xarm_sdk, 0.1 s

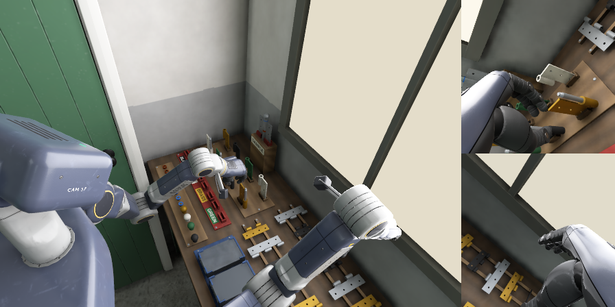R 581 -199 1170, 0 0 -100, 100 0 0, 96, tips 15 -12 123, 21 106 124, 4 106 125, -13 107 122, -28 104 102. L 526 243 1009, 13 32 -94, -98 17 -8, 21, tips 15 -29 124, 24 -64 125, 7 -65 125, -10 -40 67, -21 -39 59. Base. Camera 134 -327 1749, 42 63 -66, 83 -55 0
right.set_servo_cartesian([581.4, -198.9, 1170.4, -179.9, 0.1, 90.0])
right.set_gripper_position(850)
right.move_thumb(15.0, -12.0, 123.1)
right.move_index(21.1, 105.6, 124.2)
right.move_middle(4.0, 106.3, 125.3)
right.move_ring(-12.5, 106.7, 121.6)
right.move_little(-28.1, 104.3, 102.2)
left.set_servo_cartesian([526.3, 242.7, 1009.1, -175.1, 19.9, -98.0])
left.set_gripper_position(182)
left.move_thumb(15.1, -28.8, 124.3)
left.move_index(23.6, -64.3, 125.0)
left.move_middle(6.6, -64.6, 125.3)
left.move_ring(-9.9, -39.9, 66.6)
left.move_little(-20.9, -39.1, 59.4)
base.move(0.0, 0.0, 0.0)

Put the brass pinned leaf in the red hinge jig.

right.set_servo_cartesian([581.6, -199.1, 1170.2, -180.0, 0.1, 90.0])
left.set_servo_cartesian([556.1, 238.9, 994.2, -177.1, 20.0, -97.9])
left.set_gripper_position(185)
left.move_thumb(15.1, -28.6, 124.3)
left.move_index(23.7, -64.4, 124.8)
left.move_middle(6.8, -64.1, 125.5)
left.move_ring(-10.8, -40.0, 66.1)
left.move_little(-21.5, -39.1, 59.0)
